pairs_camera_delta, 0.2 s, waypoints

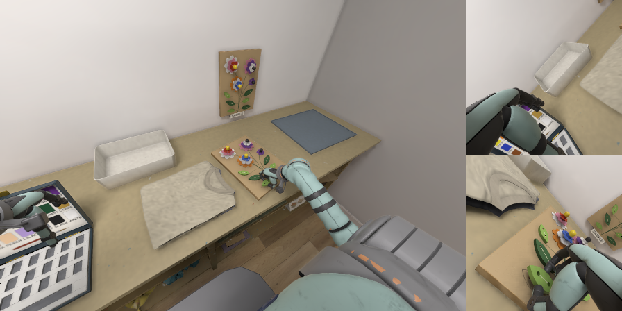R 149 126 706, -4 71 70, -58 -59 56, 12, tips 15 22 91, 15 55 91, 6 37 52. L -384 141 339, -4 71 70, 50 62 -60, 81, tips 13 10 103, 18 -89 104, 3 -90 105. Base. Head -30 40. Camera 608, 5 -71 -70

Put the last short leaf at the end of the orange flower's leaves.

R: position x=-1 y=+7 z=+6 rotation rx=-0.1 ry=+0.0 rz=+0.1 grip=-12 thumb thumb_x=+0 thumb_y=+3 thumb_z=-2 index index_x=+1 index_y=-6 index_z=-3 middle middle_x=+0 middle_y=+0 middle_z=+0 | L: position x=+0 y=+0 z=+0 rotation rx=+0.1 ry=+0.0 rz=+0.0 | base forward=+0 left=+1 turn_left=+0.0 | head pan=+0.2 tilt=+0.0
